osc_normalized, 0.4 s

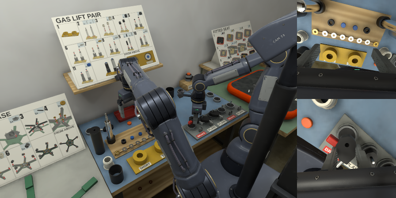R 322 -125 836, 0 0 -100, 62 -79 0, 35. L 474 161 963, 0 0 -100, 0 -100 0, 110. Base. Camera -136 539 1507, 65 -51 -56, -63 -77 -4

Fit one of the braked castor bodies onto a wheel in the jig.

[0.005, 0.001, -0.023, 0.000, 0.000, 0.000, 0.52, 0.000, 0.000, 0.000, 0.000, 0.000, 0.000, -1.00, 0.000, 0.000, 0.000]
